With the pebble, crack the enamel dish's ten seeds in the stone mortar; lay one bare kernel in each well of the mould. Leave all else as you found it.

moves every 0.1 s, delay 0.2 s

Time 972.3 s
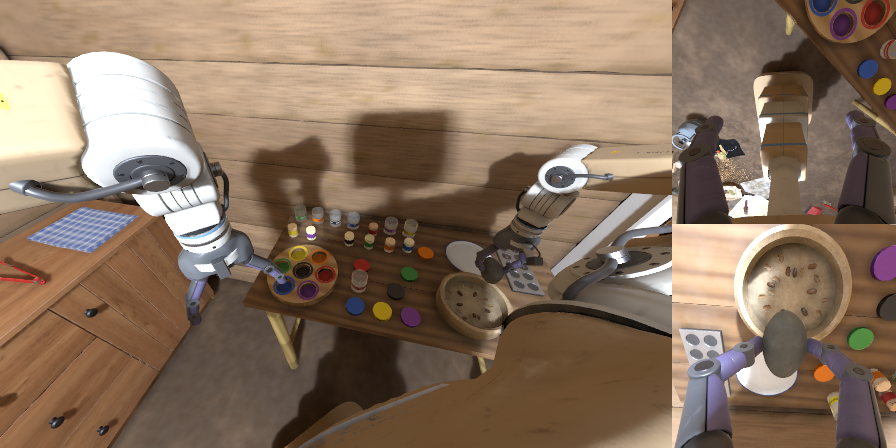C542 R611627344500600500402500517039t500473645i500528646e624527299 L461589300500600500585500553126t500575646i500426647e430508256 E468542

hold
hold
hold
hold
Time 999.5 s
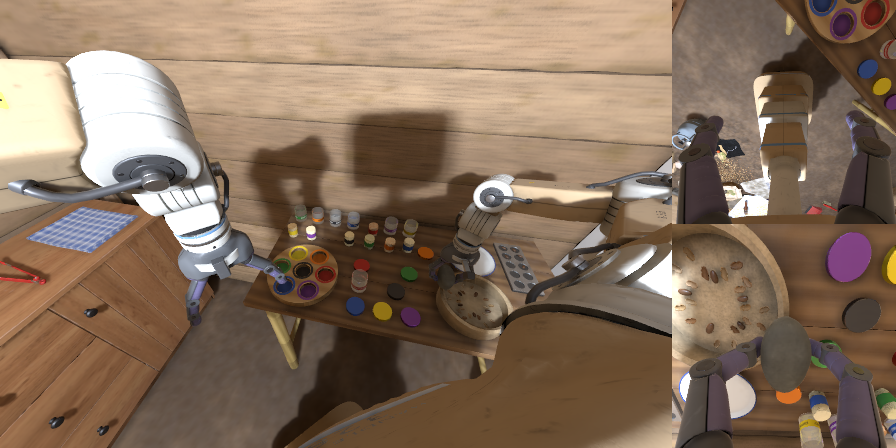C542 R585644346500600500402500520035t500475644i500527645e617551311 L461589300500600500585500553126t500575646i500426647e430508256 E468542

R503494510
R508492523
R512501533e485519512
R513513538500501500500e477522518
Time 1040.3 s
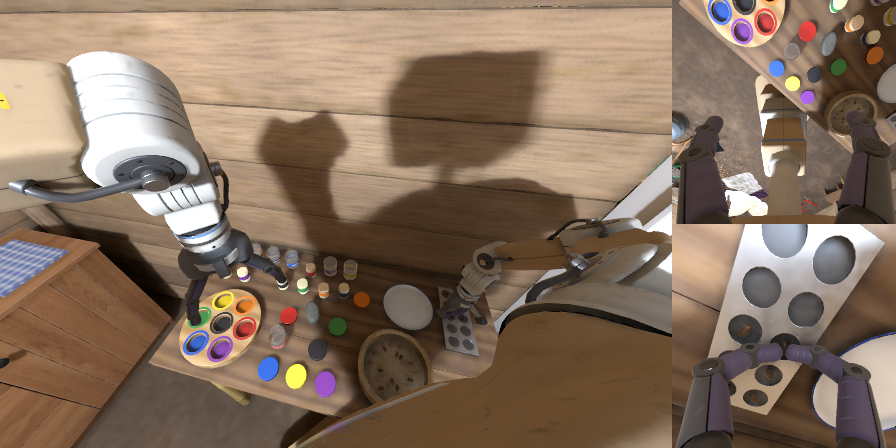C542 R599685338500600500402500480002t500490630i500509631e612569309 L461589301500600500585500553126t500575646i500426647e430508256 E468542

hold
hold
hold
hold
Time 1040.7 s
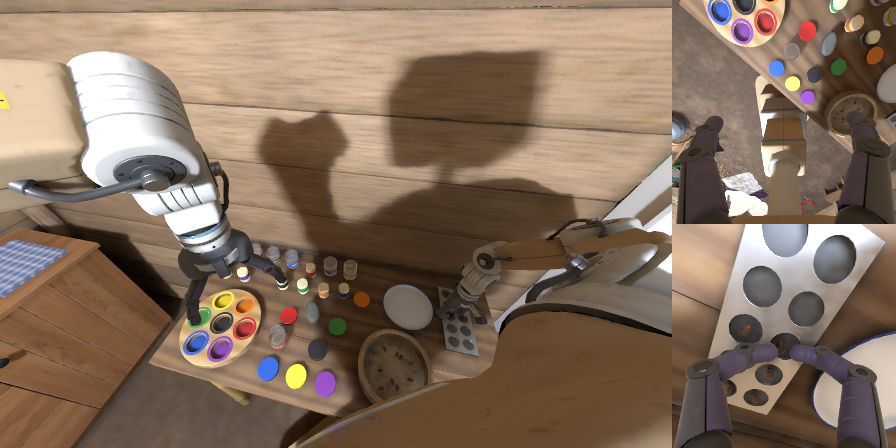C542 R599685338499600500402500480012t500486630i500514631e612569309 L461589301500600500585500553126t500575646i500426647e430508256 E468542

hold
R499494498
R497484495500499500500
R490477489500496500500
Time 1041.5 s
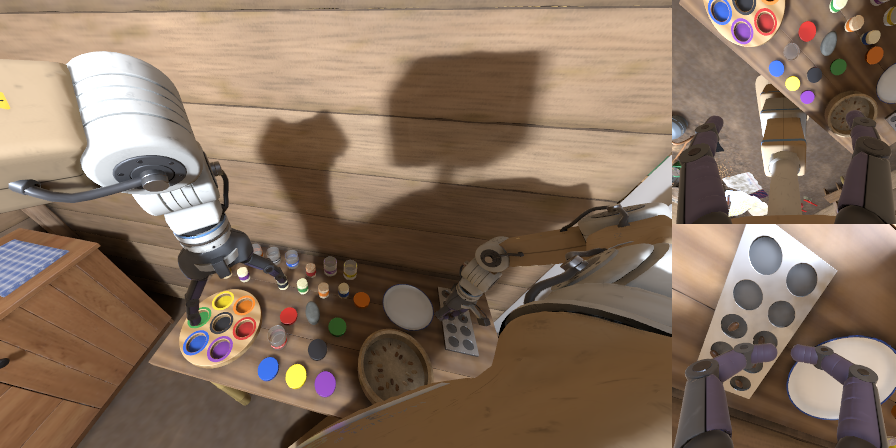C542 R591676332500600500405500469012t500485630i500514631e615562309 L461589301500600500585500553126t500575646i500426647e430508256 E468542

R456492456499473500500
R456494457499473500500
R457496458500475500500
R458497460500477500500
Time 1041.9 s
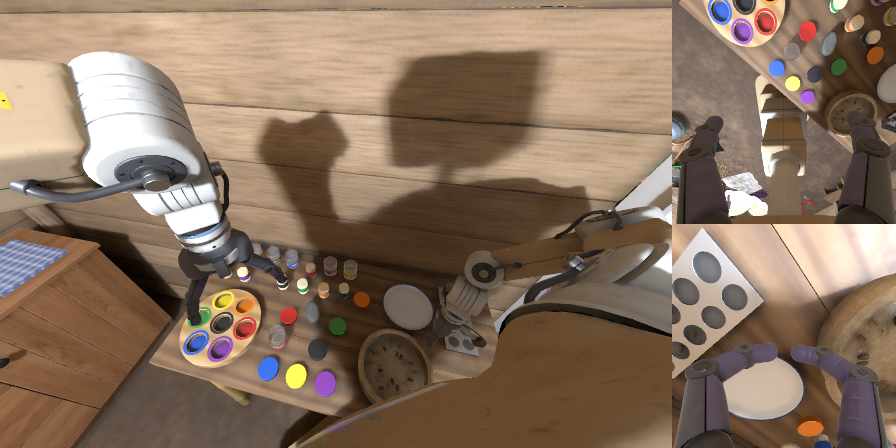C542 R573672314500600500423500436012t500485630i500514631e615563309 L461589301500600500585500553126t500575646i500426647e430508256 E468542

R464498464500481500500
R469498470500486500500
R476498477500491500500
R484499484500495500500
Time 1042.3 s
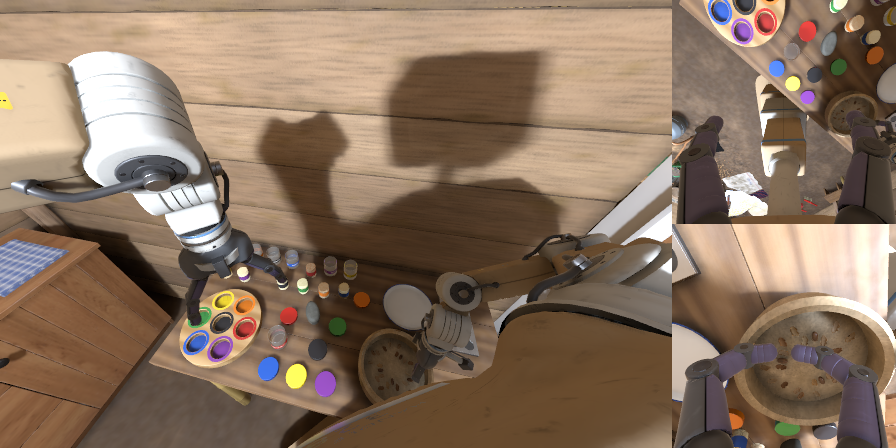C542 R556671297500600500448500415012t500485630i500514631e607577309 L461589301500600500585500553126t500575646i500426647e430508257 E468542

R492499491
hold
hold
hold
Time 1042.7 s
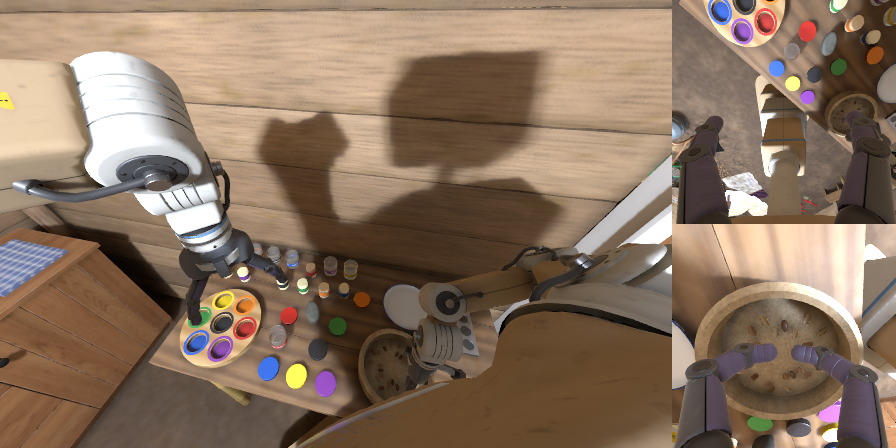C542 R551671292499600501453500412012t500485630i500514631e601585309 L461589301500600500585500553126t500575646i500426647e430508257 E468542

hold
hold
R499499498
hold
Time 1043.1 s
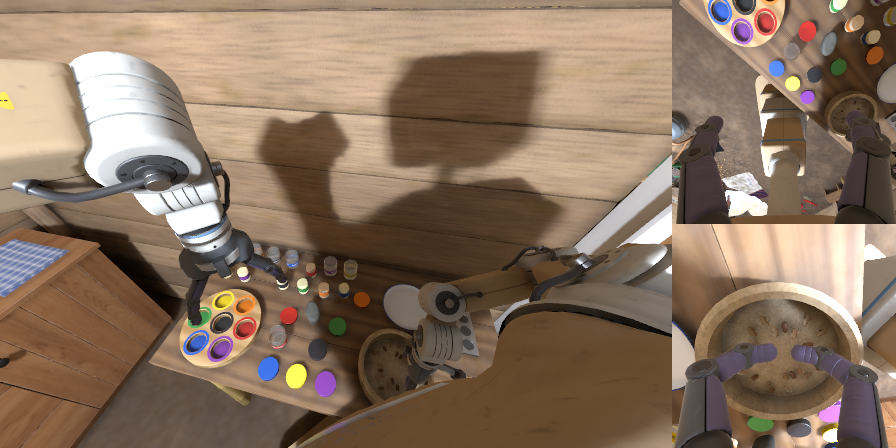C542 R551671292500600500453500412012t500485630i500514631e601585309 L461589301500600500585500553126t500575646i500426647e430508257 E468542

R500499498
hold
hold
hold
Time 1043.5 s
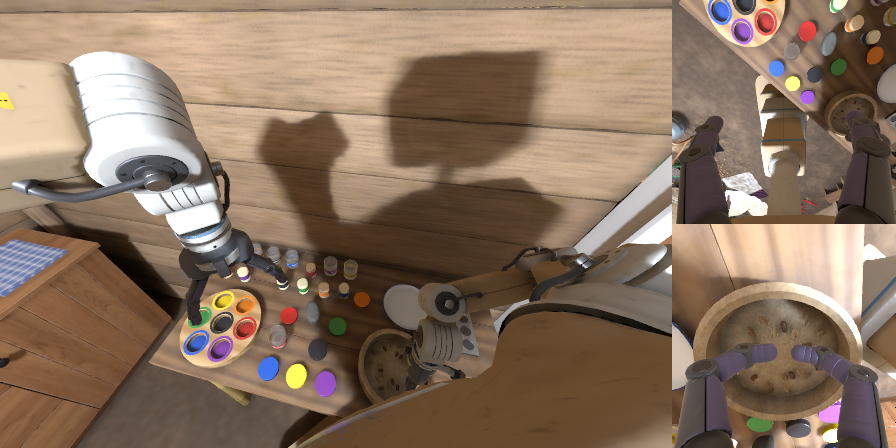C542 R551672292500600500453500412012t500485630i500514631e600585308 L461589301500600500585500553126t500575646i500426647e430508257 E468542

hold
hold
hold
R503512497500497500500
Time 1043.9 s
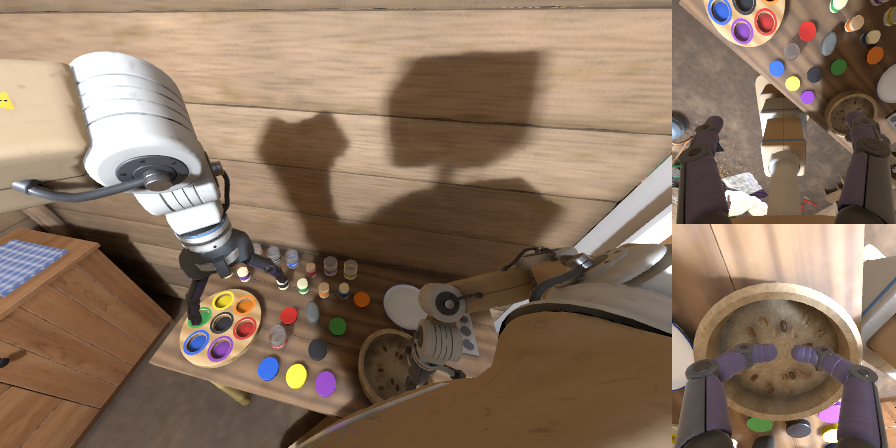C542 R551672292500600500453500412012t500485630i500514631e601585308 L461589301500600500585500553126t500575646i500426647e430508257 E468542

R506524495500494500500
R505522497e504501495
R503515499500498500500
R500507499
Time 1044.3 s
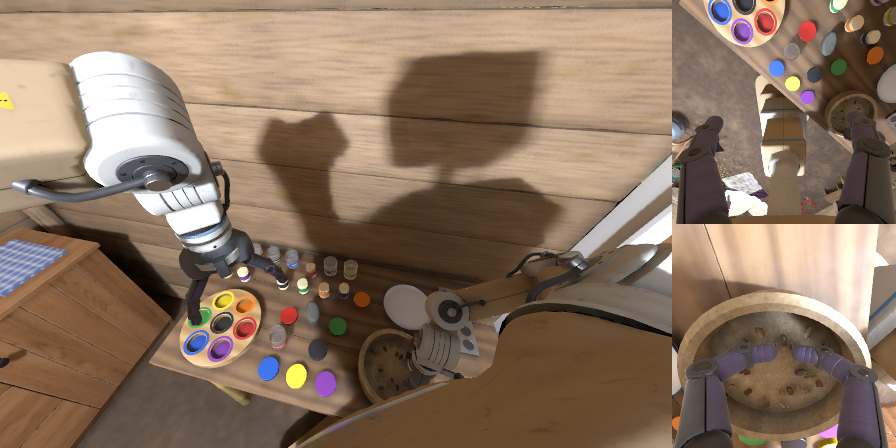C542 R553678291500600500458500409012t500485630i500514631e602586306 L461589301500600500585500553126t500575646i500426647e430508257 E468542

R500502498
hold
Rt500505500i500495500
hold
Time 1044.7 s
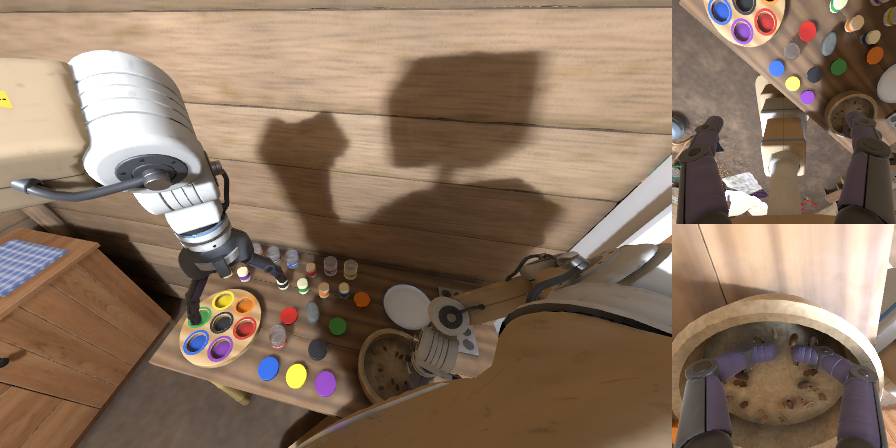C542 R553681291500600500459500409012t500485630i500514630e602586306 L461589301500600500585500553126t500575646i500426647e430508257 E468542

hold
Rt500503500i500495500
Rt500503500i500495500
hold
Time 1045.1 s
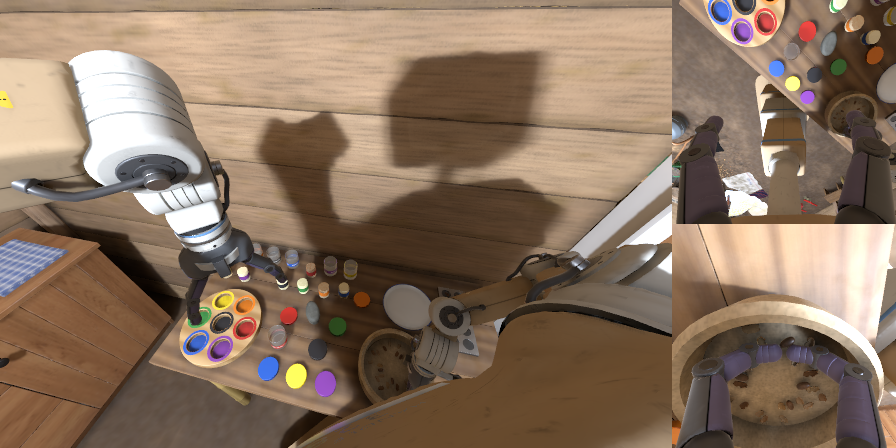C542 R553681291500600500459500409003t500490630i500510630e602586306 L461589301500600500585500553126t500575646i500426647e430508257 E468542

R499498499t500504500i500495500
R499495499t500504500i500495500
R500490499t500504500i500495500
R500485499t500505500i500494499
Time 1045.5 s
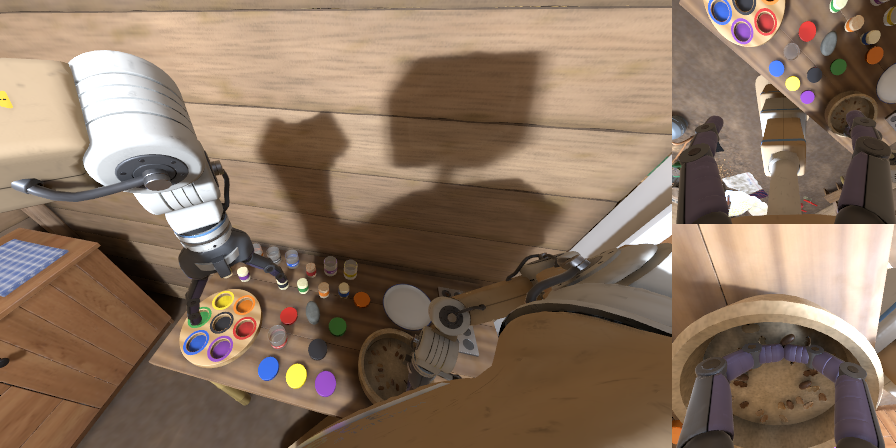C542 R553681291500600500459500409000t500493630i500506631e602586306 L461589301500600500585500553126t500575646i500426647e430508257 E468542

R500482498t500506499
R500487499t500502498i500496497
Rt500504496i500491494
Rt500501498i500498497
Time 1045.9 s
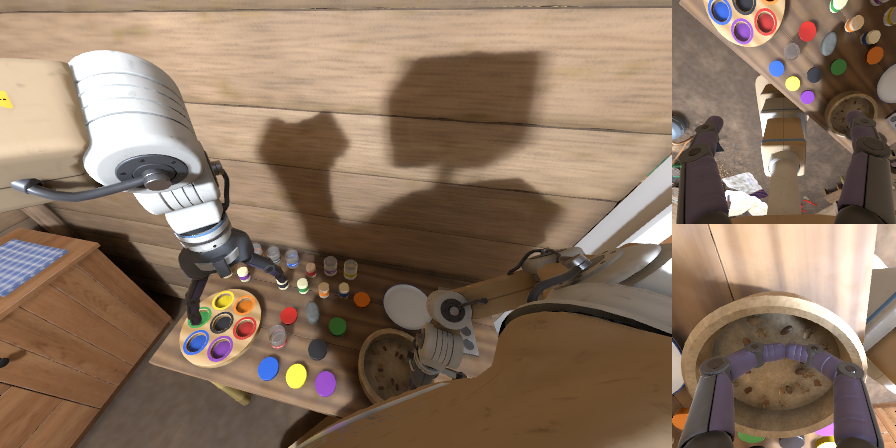C542 R553675291500600500459500409000t500494632i500506634e603585307 L461589301500600500585500553126t500575646i500426647e430508257 E468542

Rt500503497i500496496
Rt500502498i500497497
Rt500503498i500495497
Ri500495497
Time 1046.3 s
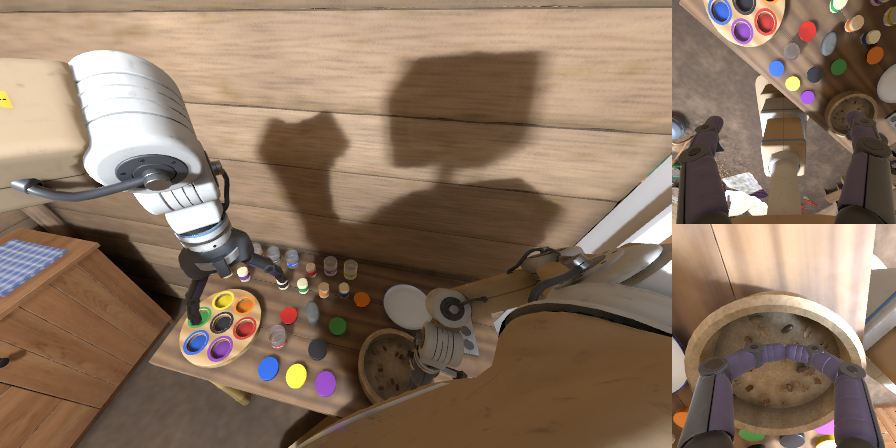C542 R553675291500600500459500409000t500494631i500506632e603584308 L461589301500600500585500553126t500575646i500426647e430508257 E468542

hold
Rt500502498
Ri500496497
hold
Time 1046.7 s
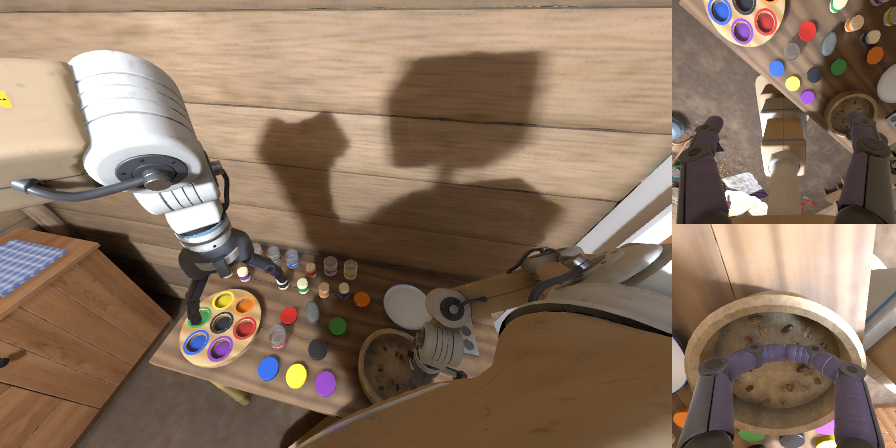C542 R553675291500600500459500409000t500494631i500506632e603584307 L461589301500600500585500553126t500575646i500426647e430508257 E468542

hold
hold
Rt500502499i500497498
Rt500501499
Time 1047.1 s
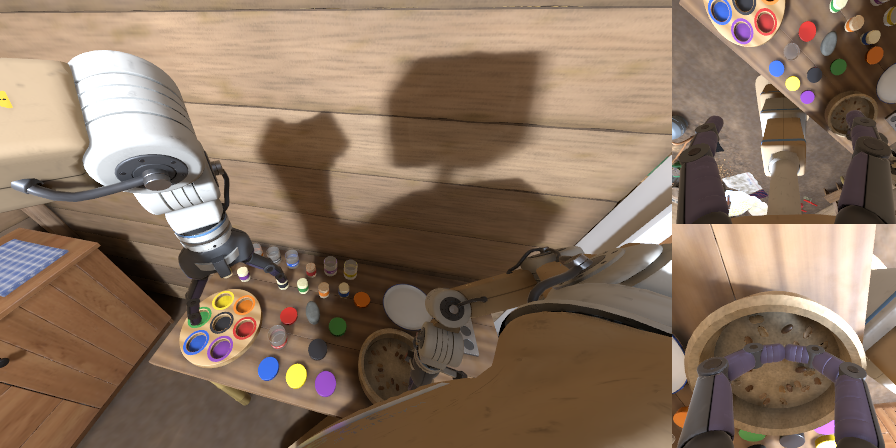C542 R553675291500600500459500409000t500494630i500506631e603584307 L461589301500600500585500553126t500575646i500426647e430508257 E468542

hold
hold
hold
hold
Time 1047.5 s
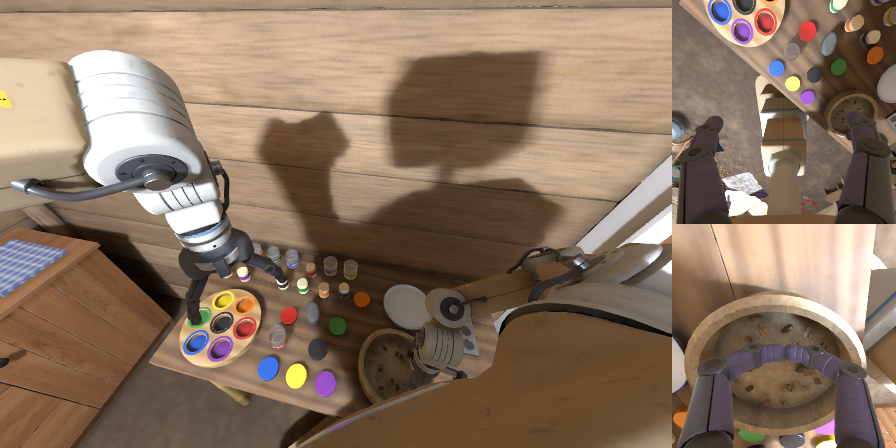C542 R553675291500600500459500409000t500493630i500506631e603584307 L461589301500600500585500553126t500575646i500426647e430508257 E468542

hold
hold
hold
Ri500498498
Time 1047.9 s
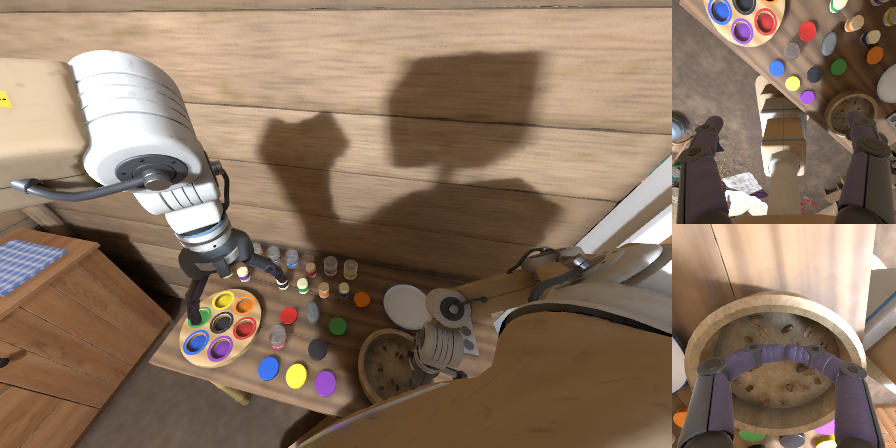C542 R553675291500600500459500409000t500493630i500506631e603584307 L461589301500600500585500553126t500575646i500426647e430508257 E468542

hold
Rt500501499
hold
hold
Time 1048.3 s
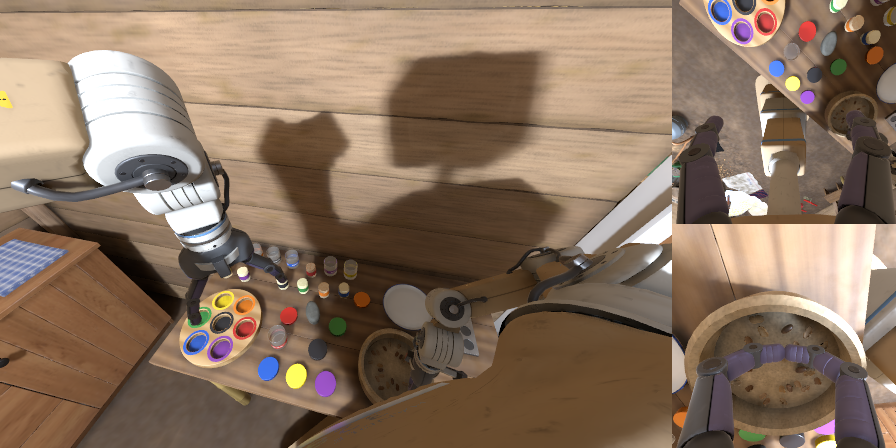C542 R553675291500600500459500409000t500493630i500507631e603584307 L461589301500600500585500553126t500575646i500426647e430508257 E468542

hold
hold
hold
hold
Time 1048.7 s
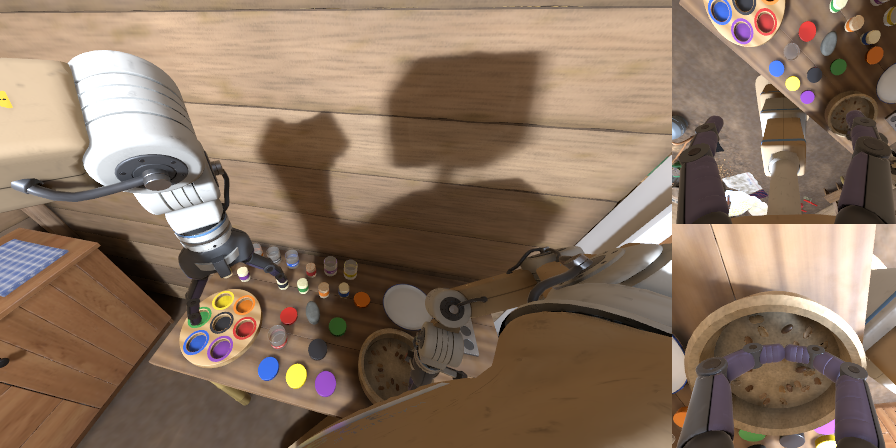C542 R553675291500600500459500409000t500493630i500507630e603584307 L461589301500600500585500553126t500575646i500426647e430508257 E468542

hold
hold
hold
hold
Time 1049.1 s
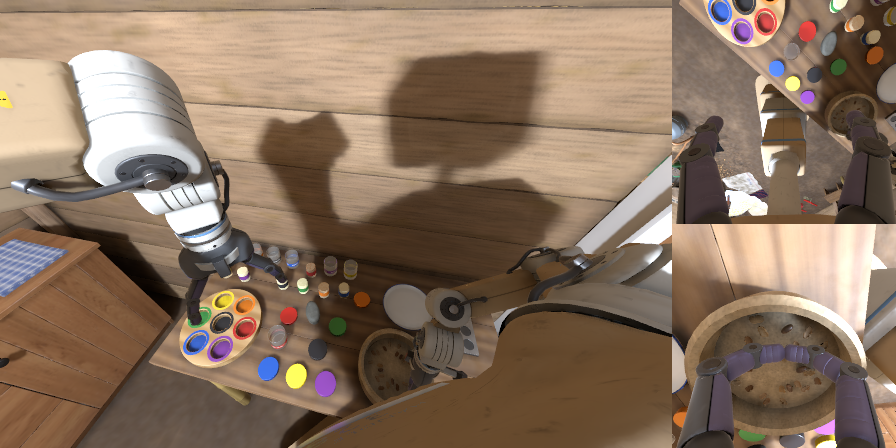C542 R553675291500600500459500409000t500493630i500507630e603584307 L461589301500600500585500553126t500575646i500426647e430508257 E468542

hold
hold
hold
hold
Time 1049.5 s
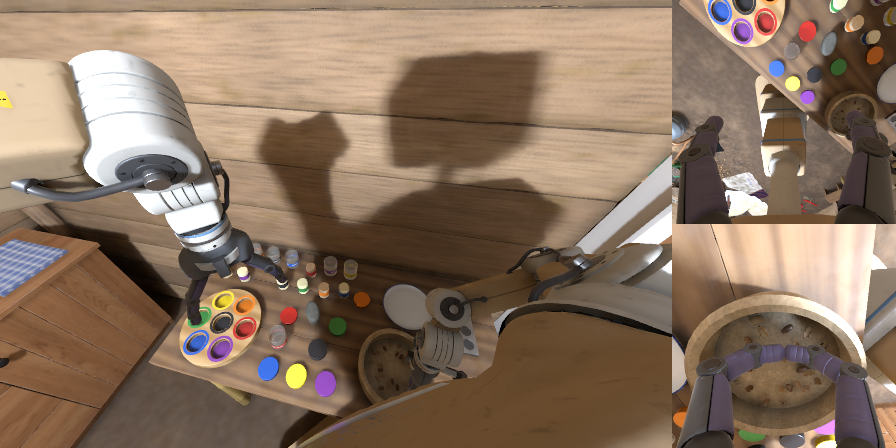C542 R553675291500600500459500409000t500493630i500507630e603584307 L461589301500600500585500553126t500575646i500426647e430508257 E468542

R496494498496507493500t500499499i500499499e475509513
R494490499491513486500t500493500i500506500e449511529
R495488503492513484500t500486502i500513501e446499537
R499492504496508489500t500486501i500515501e467494525
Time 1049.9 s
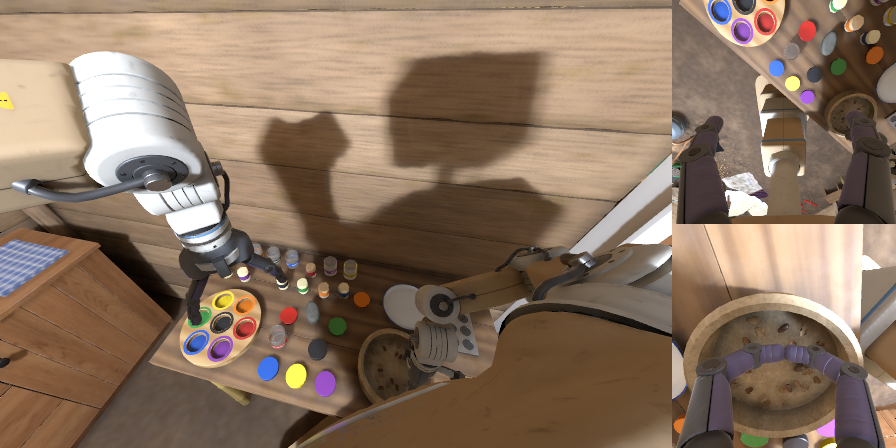C542 R551674291505600495452498412000t500492629i500507630e598586310 L461589301500600500585500553126t500575646i500426647e430508257 E468542

Rt500491500i500511500
R501498498
Ri500501500
Rt500501500
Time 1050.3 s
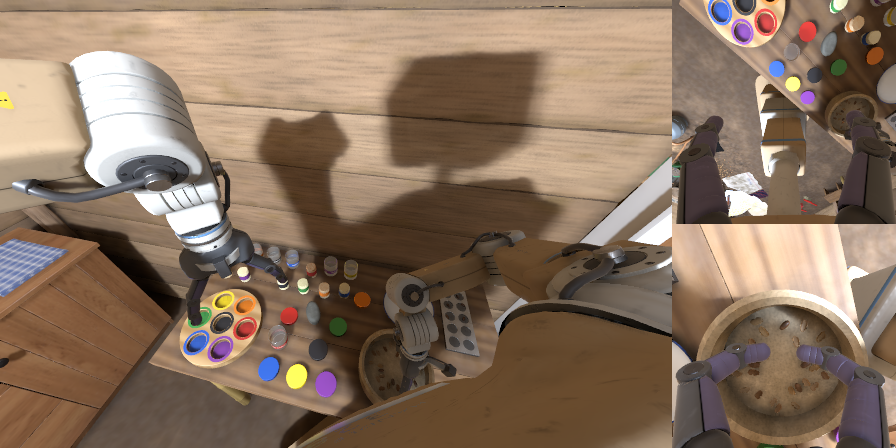C542 R552672291517598488444500417026t500478630i500521631e585586319 L461589301500600500585500553126t500575646i500426647e431508256 E468542

Ri500499500
hold
Ri500499500
R499499499t500501500i500499500
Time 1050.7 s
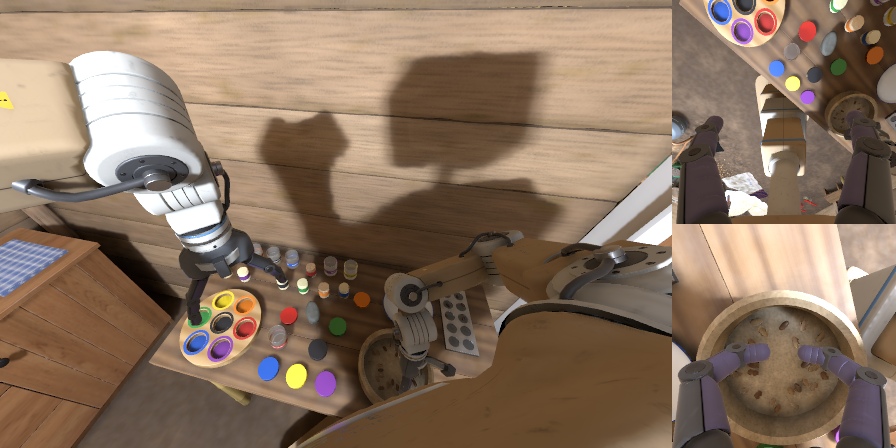C542 R552671291517598488444500417025t500479630i500521631e584586319 L461589301500600500585500553126t500575646i500426647e431508256 E468542

hold
Ri500499500
R500498499
hold
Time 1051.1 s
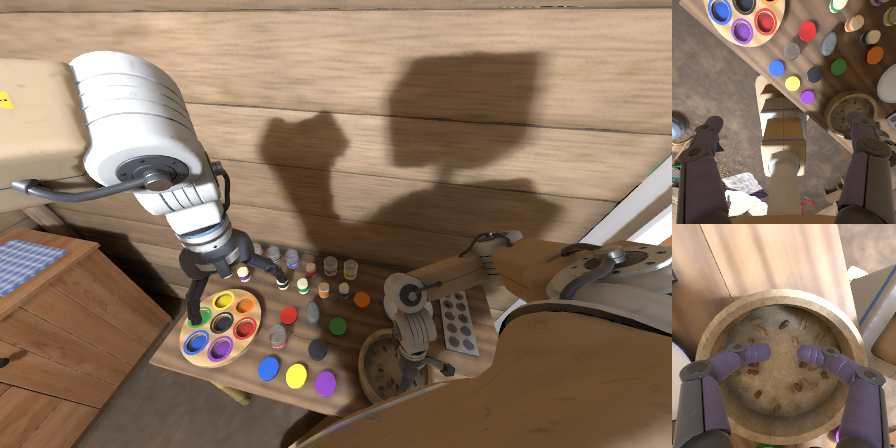C542 R551672292517598488444500417024t500480630i500520631e584586319 L461589301500600500585500553126t500575646i500426647e430508256 E468542

hold
hold
hold
hold
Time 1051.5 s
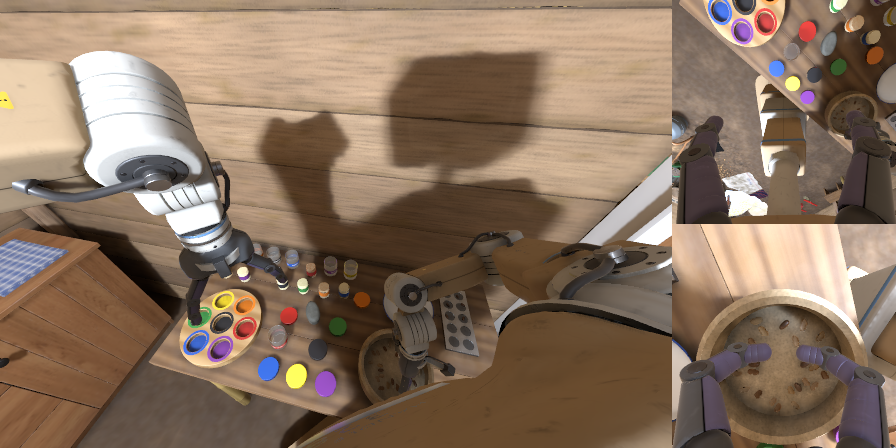C542 R552671292517598488444500417023t500480630i500519631e584586319 L461589301500600500585500553126t500575646i500426647e431508256 E468542

R500511498e499499501
R501523497e496500501
R501521498e496501501
R501514498e498501500
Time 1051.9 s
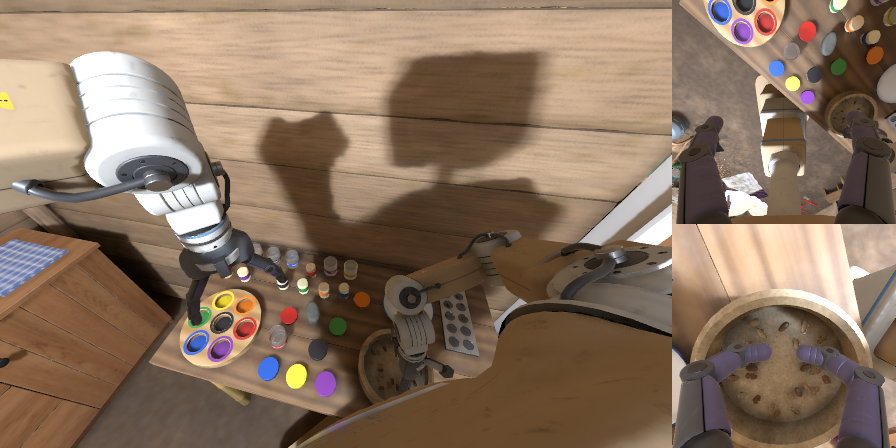C542 R552676291517598488444500417023t500480630i500519631e583586319 L461589301500600500585500553126t500575646i500426647e431508257 E468542

R503506496
R506501494
R508499493
R507499494t500504500i500495500
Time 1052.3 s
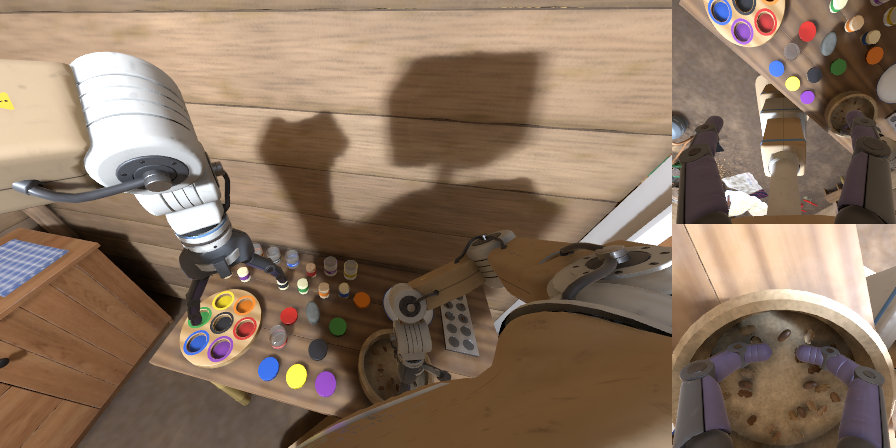C542 R553681291517598488444500417023t500480630i500519631e582587319 L461589301500600500585500553126t500575646i500426647e431508256 E468542

R504499496
Rt500504500i500495500 L499499498
Rt500503500i500495500
Rt500503500i500495500
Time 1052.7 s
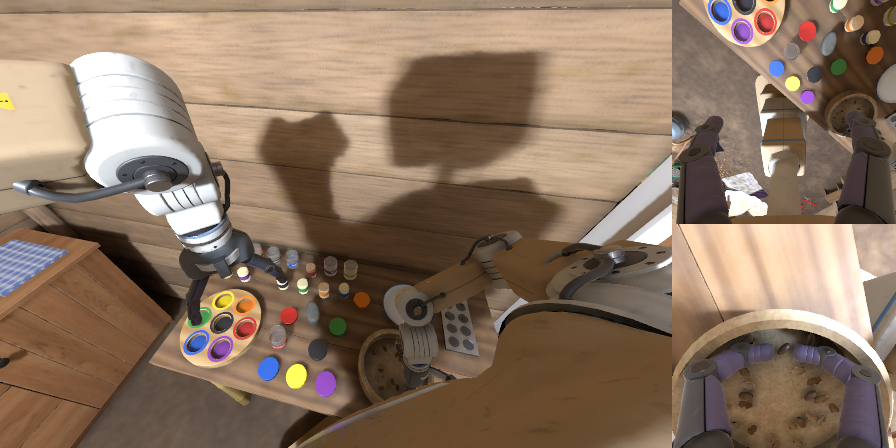C542 R555681289517598488444500417016t500483630i500516631e585586318 L461589301500600500585500553126t500575646i500426647e430508257 E468542

Rt500503500i500495500
Rt500503500i500495500
Rt500503501i500495500
Rt500504501i500495500
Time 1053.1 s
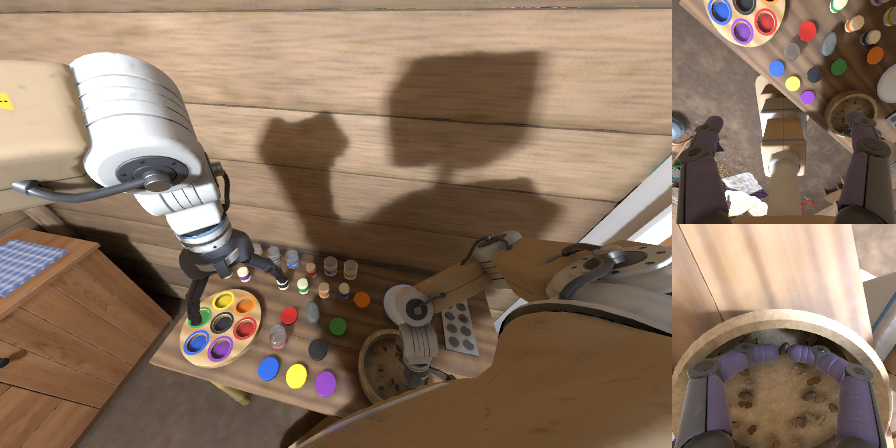C542 R555681289517598488444500417007t500487630i500510631e585586318 L461589301500600500585500553126t500575646i500426647e430508257 E468542

Rt500499500i500499499
Rt500502499i500496498
Rt500503497i500493496
R500498499t500504498
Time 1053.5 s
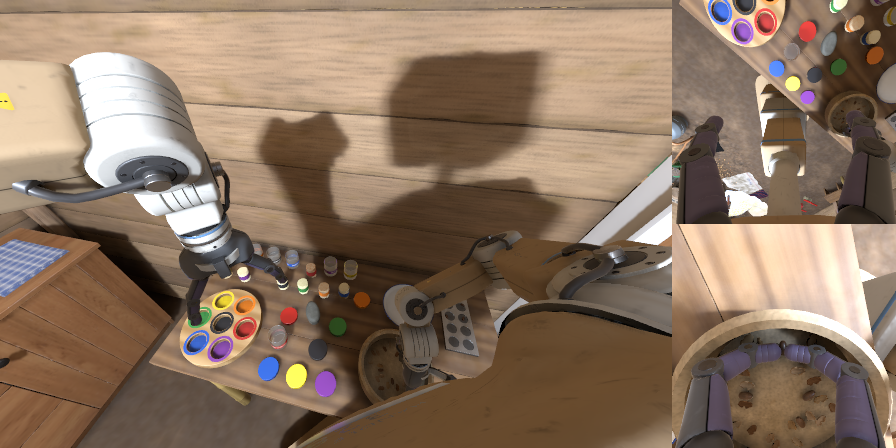C542 R555681289517598488444500417003t500488630i500508631e585586318 L461589301500600500585500553126t500575646i500426647e430508257 E468542

R500495499
R498491500501500502500t500504498i500493496
R496486501506499510500t500505497i500492495
R495482502511500517500i500491495
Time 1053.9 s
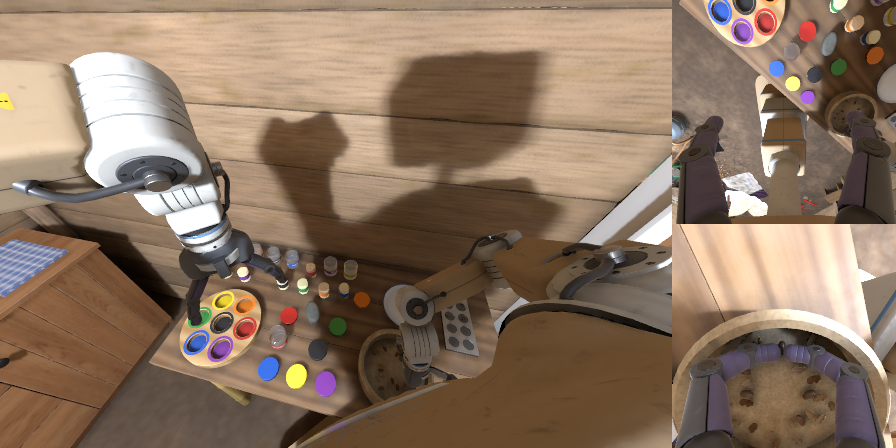C542 R555680289517598488444500417002t500489630i500507631e585586318 L461589301500600500585500553126t500575646i500426647e430508257 E468542

R497486500509500512500
R499493500504500504500
hold
hold
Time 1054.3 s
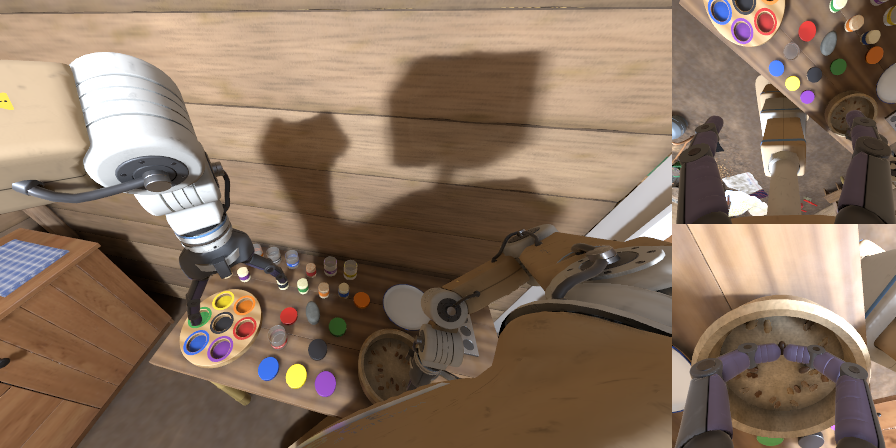C542 R553675290501600500445500417002t500488630i500507631e596580316 L461589301500600500585500553126t500575646i500426647e430508257 E468542

hold
R501499498
hold
R500498499
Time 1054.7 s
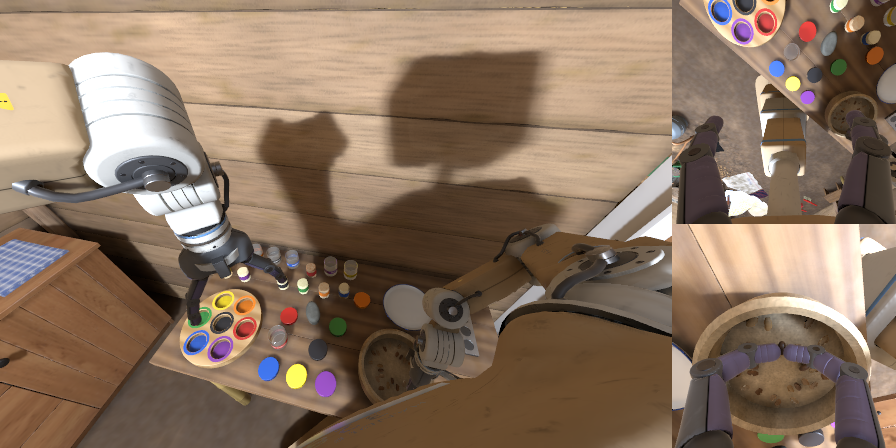C542 R553675291500600500444500417002t500488630i500507631e598580316 L461589301500600500585500553126t500575646i500426647e430508256 E468542

R503490501
R510483505500501500500
R526488516500503500500
R542497527500504500500
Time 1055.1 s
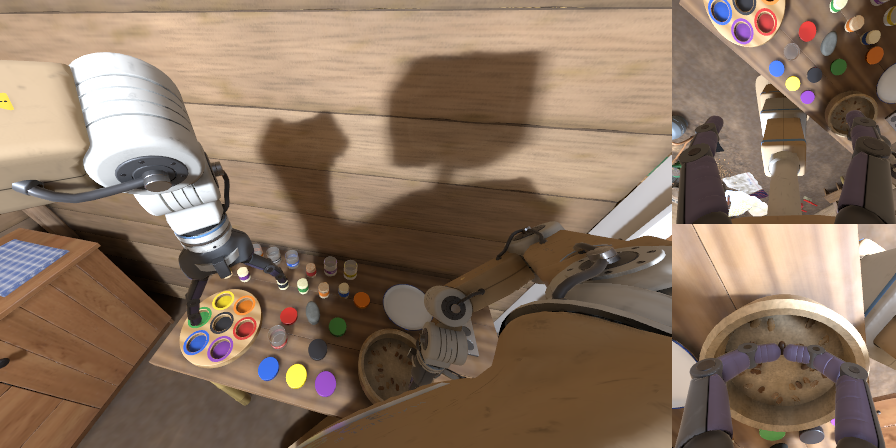C542 R554673291500600500444500417002t500488630i500507631e598579316 L461589301500600500585500553126t500575646i500426647e430508257 E468542

R550503532500506501500
R553506534501507501500
R553508534501507500500
R551510533500507500500
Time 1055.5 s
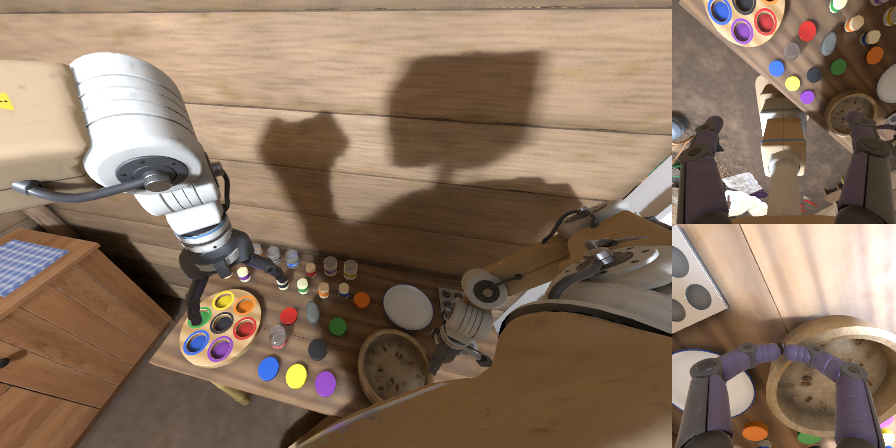C542 R573672303500600499438499422002t500488630i500507631e612564313 L461589301500600500585500553126t500575646i500426647e430508257 E468542

R550512532500507500500
R547513530501506500500
R539513525501505500500
R530514518
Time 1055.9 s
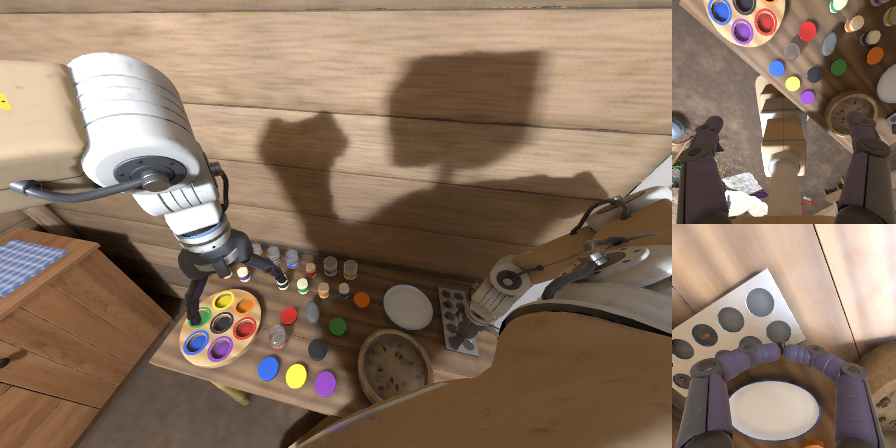C542 R595678318500600499430499428002t500488630i500507631e617556310 L461589301500600500585500553126t500575646i500426647e430508256 E468542

R517513510
R505511503
R501507499500501499500
hold
